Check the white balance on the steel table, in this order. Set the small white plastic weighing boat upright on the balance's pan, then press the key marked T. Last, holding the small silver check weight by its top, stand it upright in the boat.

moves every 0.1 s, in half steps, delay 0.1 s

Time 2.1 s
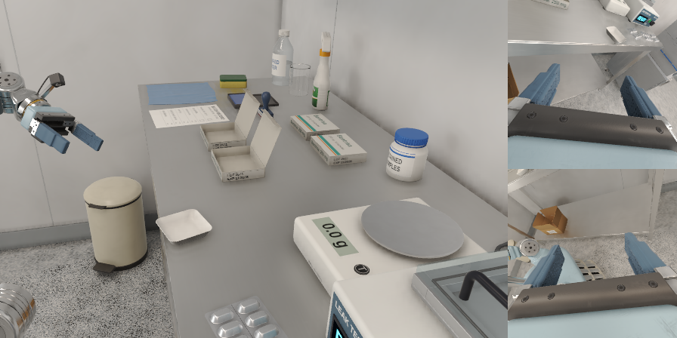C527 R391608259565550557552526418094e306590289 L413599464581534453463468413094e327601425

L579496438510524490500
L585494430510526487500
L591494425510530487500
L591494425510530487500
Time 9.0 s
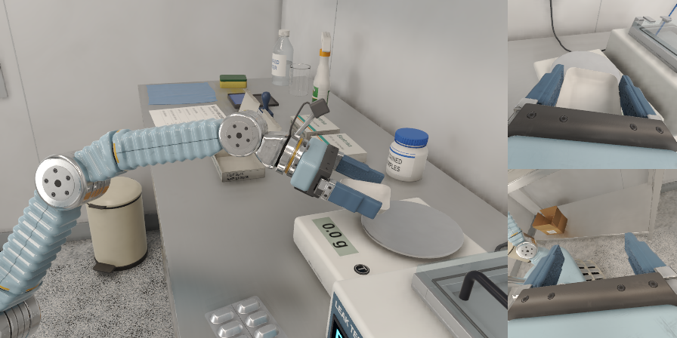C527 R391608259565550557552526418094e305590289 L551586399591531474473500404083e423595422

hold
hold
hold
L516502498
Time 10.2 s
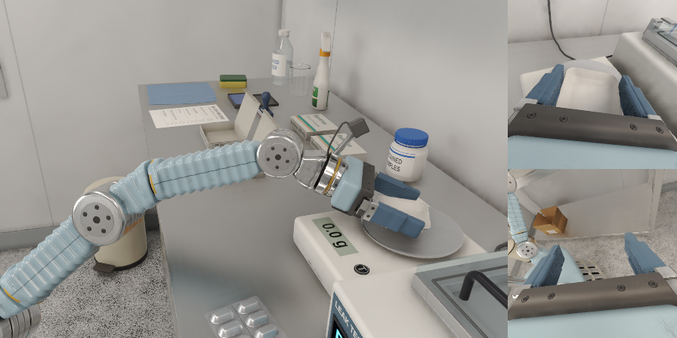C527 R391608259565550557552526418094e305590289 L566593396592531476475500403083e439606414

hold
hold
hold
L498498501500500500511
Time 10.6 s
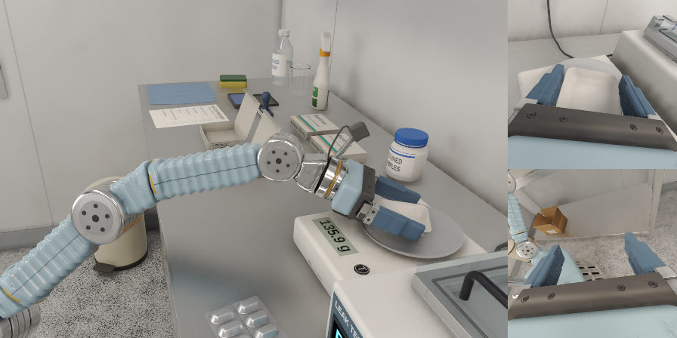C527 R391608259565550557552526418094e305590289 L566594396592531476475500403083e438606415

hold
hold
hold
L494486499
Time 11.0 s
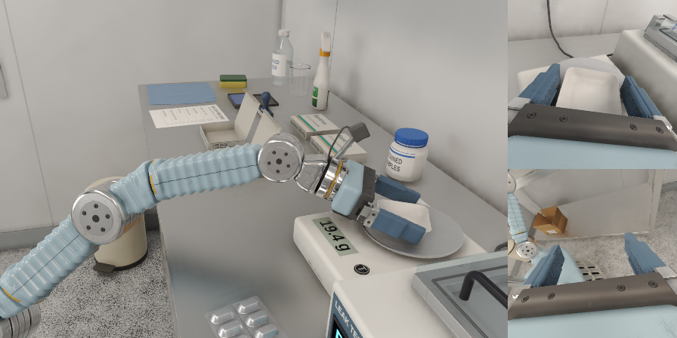C527 R391608259565550557552526418094e305590289 L566594396592531476475500403094e438606415

L485470497501502502500
L471452489502504503500
L460440481504508505500
L446446464503514508500
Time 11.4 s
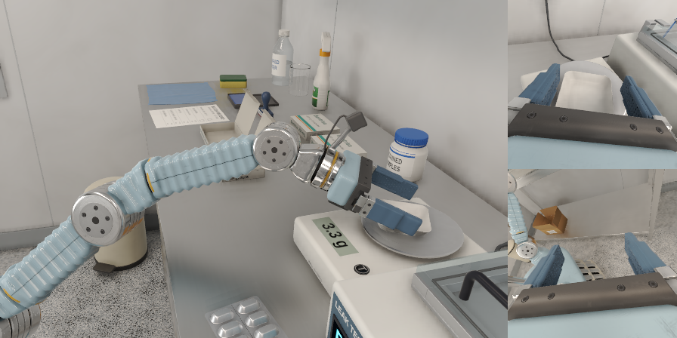C527 R391608259565550557552526418094e305590289 L562587394591533475473501404094e439606413

L433466444504522512500
L430490430505526516500
L433512428508526517500
L446524435507524515500
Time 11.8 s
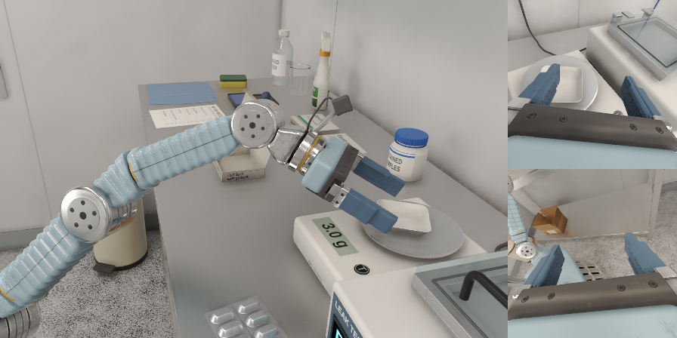C527 R391608259565550557552526418094e305590289 L551583384584540465461501408094e436603412

L454526445506522513500
L463522456503518510500
L470516465503514508500
L479510476502510506500
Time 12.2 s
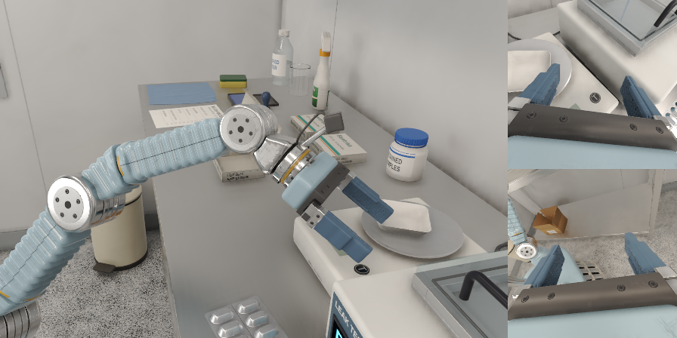C527 R391608259565550557552526418094e305590289 L543589373575549455448501414094e430598413

hold
L496500498
hold
hold
L498502501500500500460
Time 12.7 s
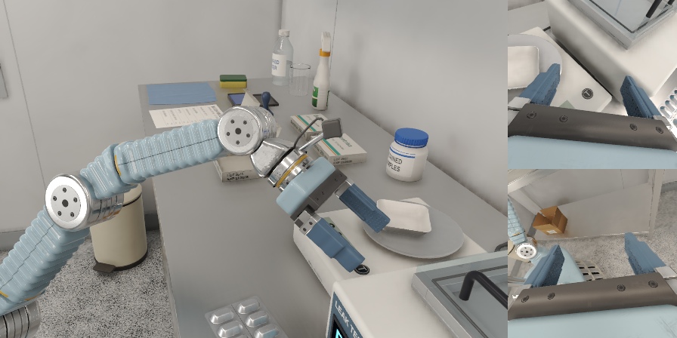C527 R391608259565550557552526418094e305590289 L542589372573550454446500416094e430598412

L497508502500498500460
L497512502500498500460
L497512502499500498460
L500514503500500500460
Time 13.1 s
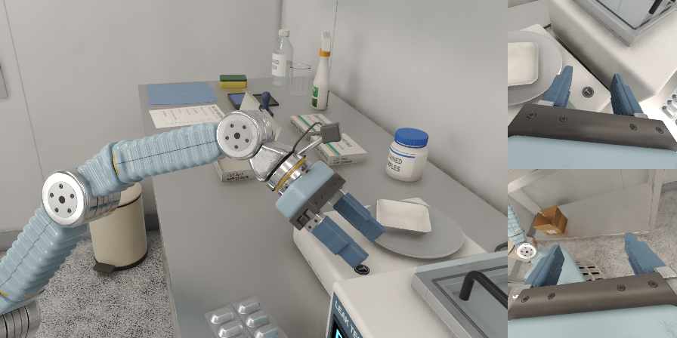C527 R391608259565550557552526418094e305590289 L541591372573550454447500415051e428597413

L500514503500500500460
L498512501500500500470
L498510501
L498508501
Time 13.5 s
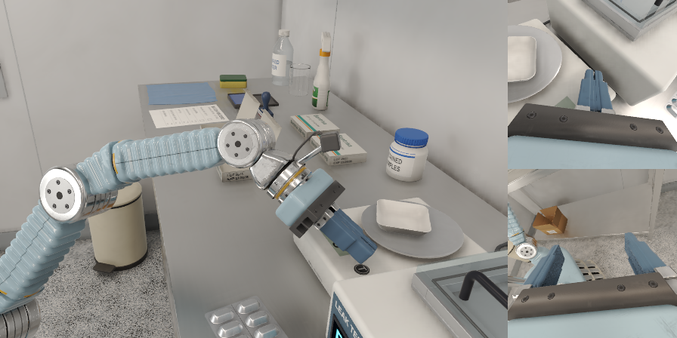C527 R391608259565550557552526418094e305590289 L541595372573550454447500415000e426596415

L498508501
L497508502
L497510502
L498510501
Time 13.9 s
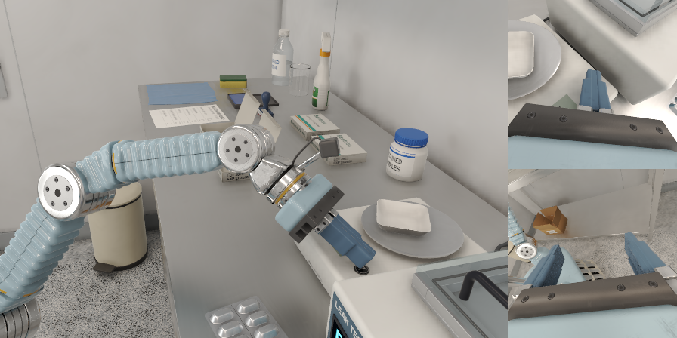C527 R391608259565550557552526418094e305590289 L541597372573550454447500415000e426596416

L498510501
hold
L498498501
L500486500
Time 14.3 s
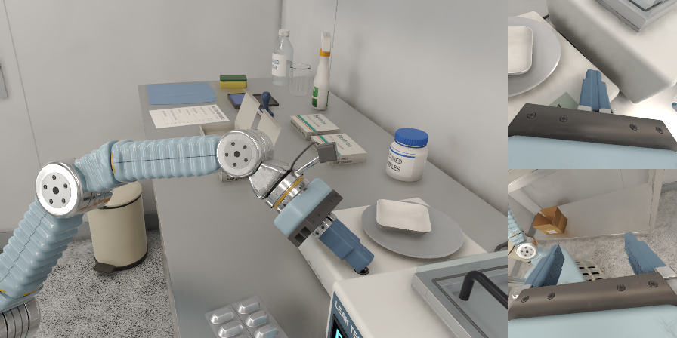C527 R391608259565550557552526418094e305590289 L541598372573550454447500415000e425595417

L498470501
L491452505
L486446508
L488458507
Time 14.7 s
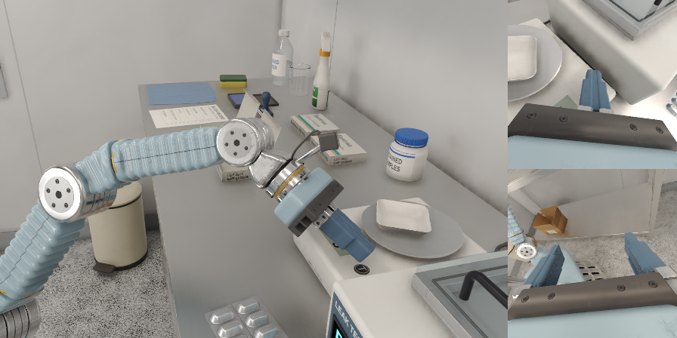C527 R391608259565550557552526418094e305590289 L540591373573550454447500415000e426596415

hold
hold
L498498501
hold
L494492512498498501532
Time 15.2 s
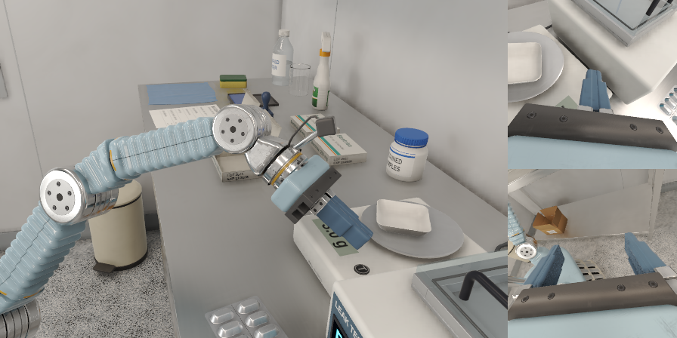C527 R391608259565550557552526418094e305590289 L540589373573550454447500415000e427596414

L488482530498496501500
L478470553500494503500
L470462572501490502500
L462460591501488504500
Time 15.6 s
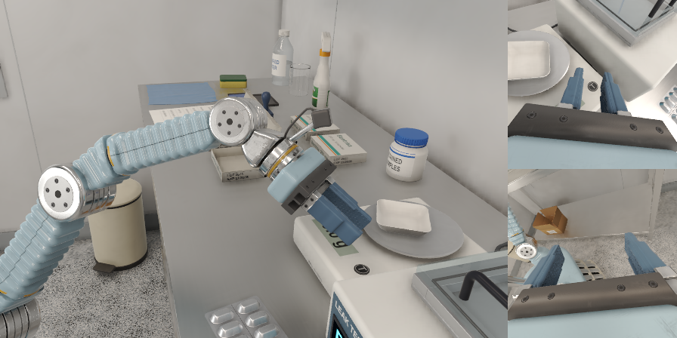C527 R391608259565550557552526418094e305590289 L538587378574551455449499414032e426595416

L457462607501484504500
L454470620501482504500
L451480622501480504500
L451490625501480507500
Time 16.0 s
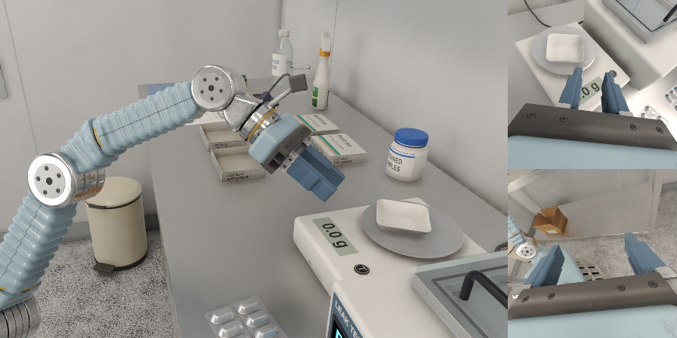C527 R391608259565550557552526418094e305590289 L531580397577552463457499410032e419592422

L451496625501480507500
L451498625501480507500
L450500624501480507500
L449498626502480506500
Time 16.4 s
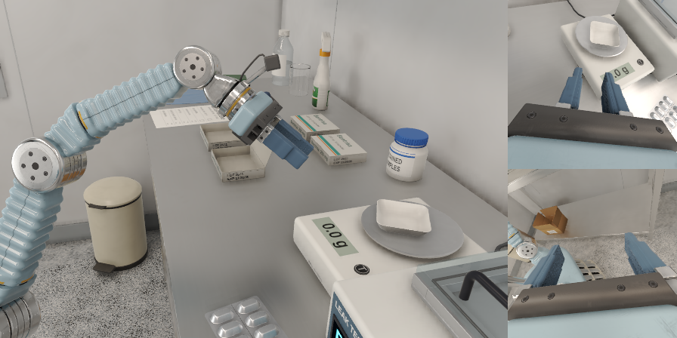C527 R391608259565550557552526418094e305590289 L522580420579556473469497405032e409590430

L450498624502480506500
L451498622502480506500
L450498624501480507500
L450498624501482507500
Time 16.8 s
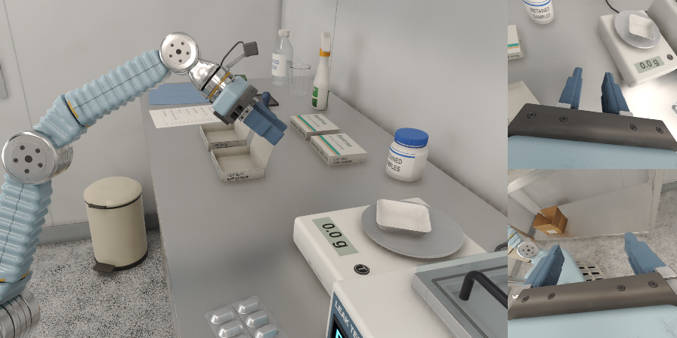C527 R391608259565550557552526418094e306590289 L512580447579559485483497401032e402589435

L448498625502482506500
L450500624502480506500
L450500624502480506500
L450502624499480506500
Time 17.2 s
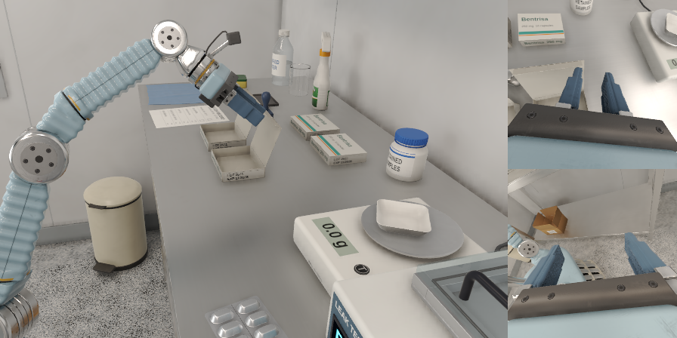C527 R391608259565550557552526418094e306590289 L503580470578562495496497400032e404590437

L450504624501480504500
L451512622501480504500
L452524620502482506500
L452538620502482506500
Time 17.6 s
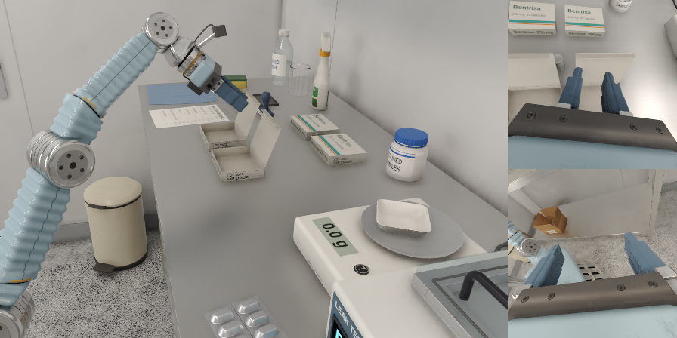C527 R391608259565550557552526418094e306590289 L494582493576565505509498400032e411597446

L452550614502482506500
L453552608501482504500
L456554603501484504500
L463556595501486504500
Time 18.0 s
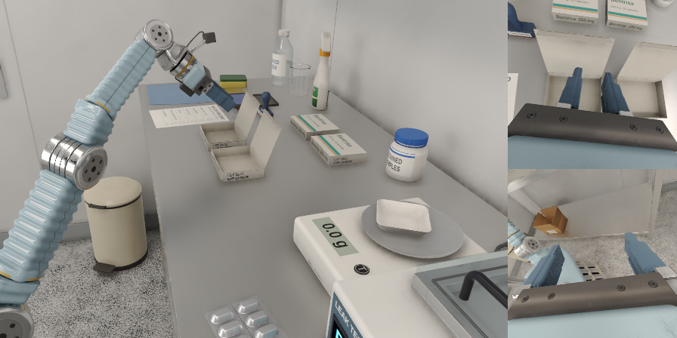C527 R391608259565550557552526418094e306590289 L486590512573567513518499402032e411601452

L471558579501488504500
L483556556500490503500
L496554537
L503546520
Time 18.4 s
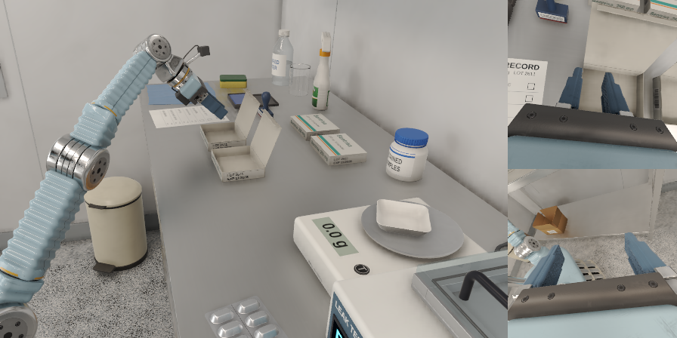C527 R391607260565550557552526418094e306590289 L481602528570569518526499403032e410604457

L506536508
L504522502
hold
hold
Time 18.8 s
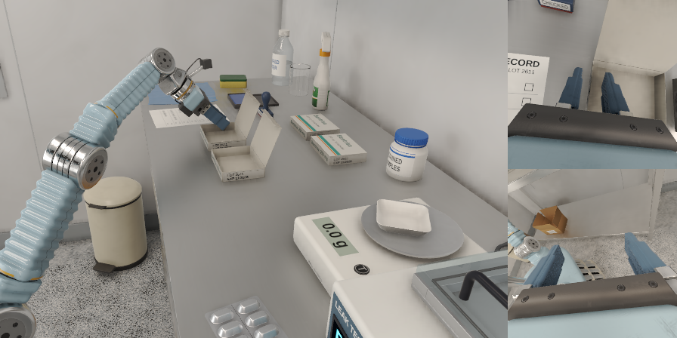C527 R391608260565550557552526418094e306590289 L482610531569569519527499404032e410601453

hold
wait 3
L498496497
hold
hold
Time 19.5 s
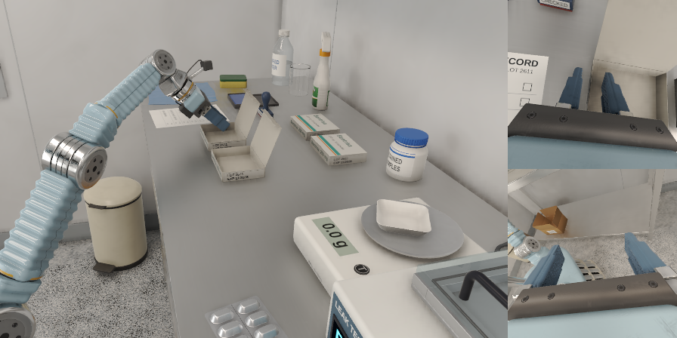C527 R391608260565550557552526418094e306590289 L482610530569569519527499404032e410601453

hold
L497496500502498499493
hold
L497496500500500500493
L498496501500500500493
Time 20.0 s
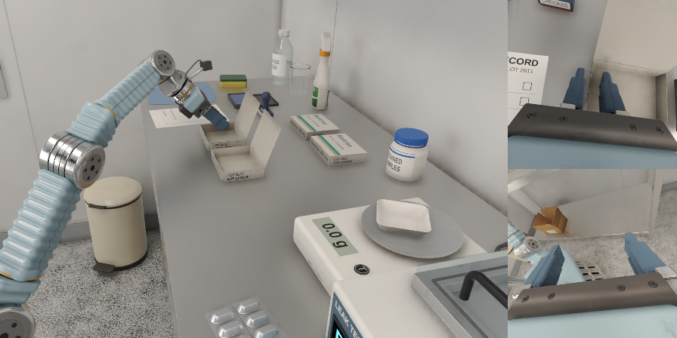C527 R391608259565550557552526418094e306590289 L482610530570569520528500404024e410600452

L498496501500500500500
L499496498500500500493
hold
L499498498500500500496
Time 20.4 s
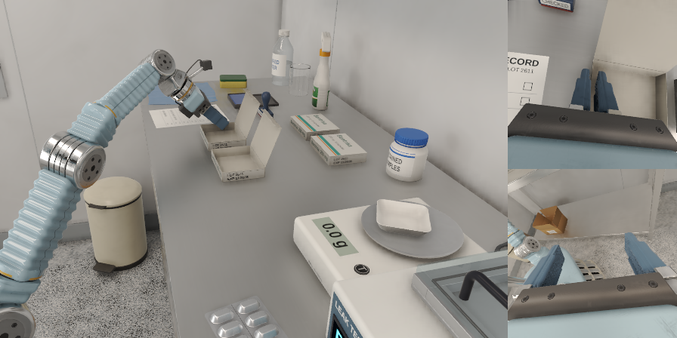C527 R391608260565550557552526418094e306590289 L482610530569569520527500404011e410600452

hold
L497496500500500500497
L497496502
L492496509500494500500
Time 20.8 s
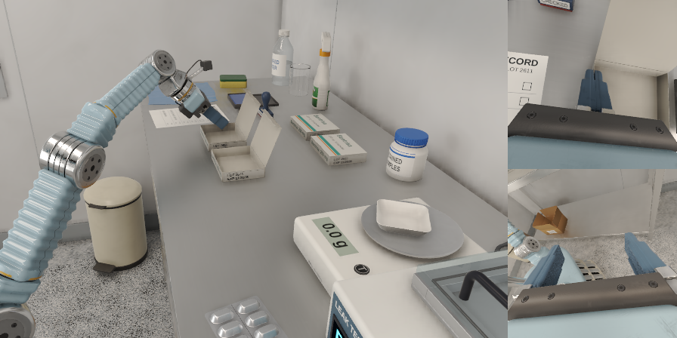C527 R391608260565550557552526418094e306590289 L482610530569569520527500404000e410600452

L487496516500486500500
L480496520500478500500
L479496525500476500500
L475496527502474499500
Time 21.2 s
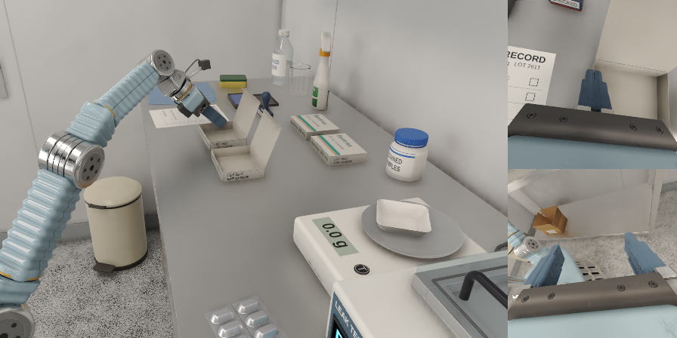C527 R391608260565550557552526418094e306590289 L480610533567569526536500407000e409599451

L475496527503476500500
L479496525501478502500
L480496520500480500500
L485496517500484500500
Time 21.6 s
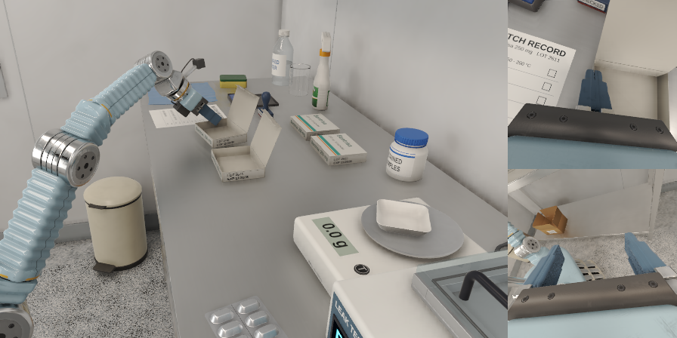C527 R391608259565550557552526418094e306590289 L476610538563569535549500413000e408598449

L490494510500488500500
L494496505
hold
hold
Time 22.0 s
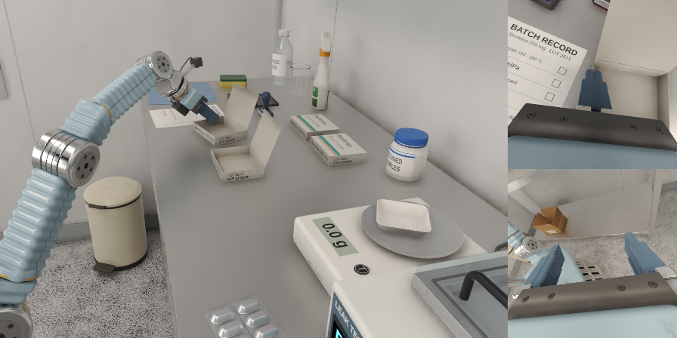C527 R391608260565550557552526418094e306590289 L475610540559570540556500417000e408597449

L498496501
hold
hold
L497496500
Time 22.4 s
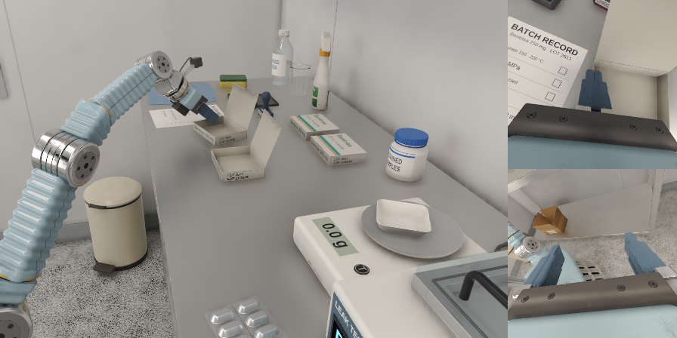C527 R391608260565550557552526418094e306590289 L475610540559570540556500417000e408597449

L497496500500500500538
hold
hold
hold
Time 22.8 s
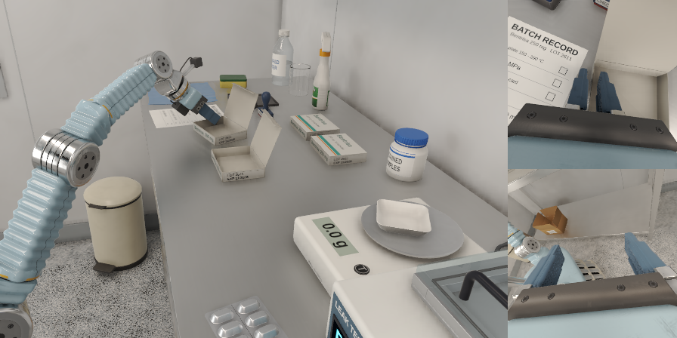C527 R391608260565550557552526418094e306590289 L474610540559570540556500417032e408598449

hold
hold
L498486497
L494464492502500499500
L494446477502506496500
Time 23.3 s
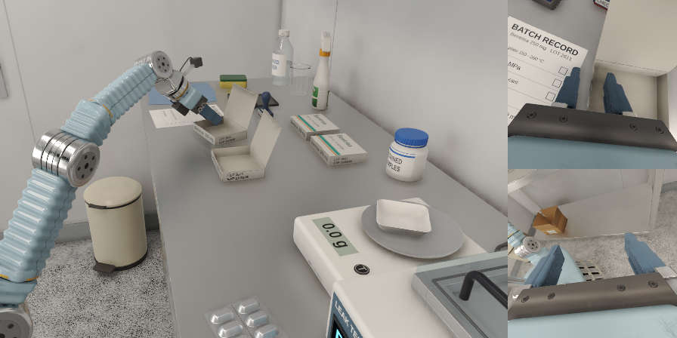C527 R391608260565550557552526418094e306590289 L474610540559570540556500417038e408598449

L501438453503514490500
L513444429505522483500
L522458409505528478500
L532472398506534475500
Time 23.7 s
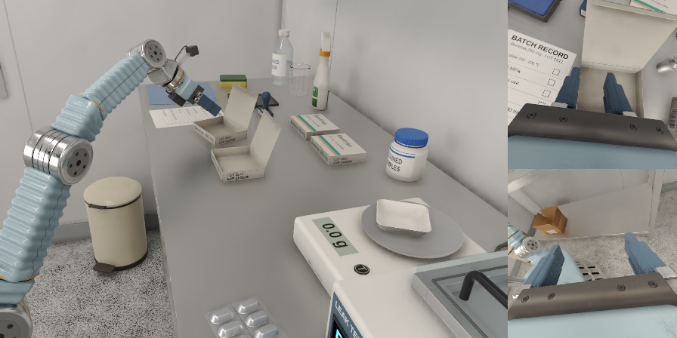C527 R391608260565550557552526418094e306590289 L476599531568564536548499412038e400591443

L540480402507536474500
L554482417507536474500
L569484436509534475500
L582486456507534477500
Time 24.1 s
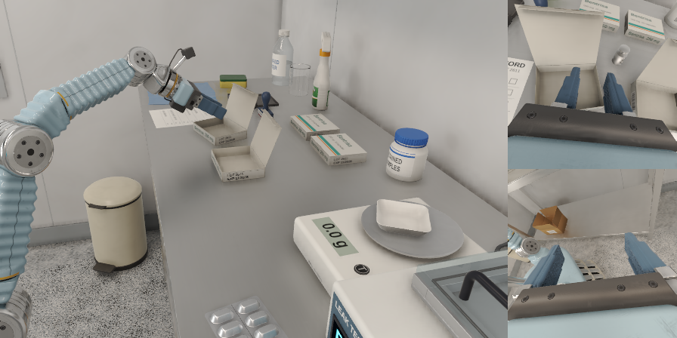C527 R391608259565550557552526418094e306590289 L482596515582551524529497404038e390587438

L589490474505530478500
L585492489505526481500
L576494496505522483500
L562494497503518485500
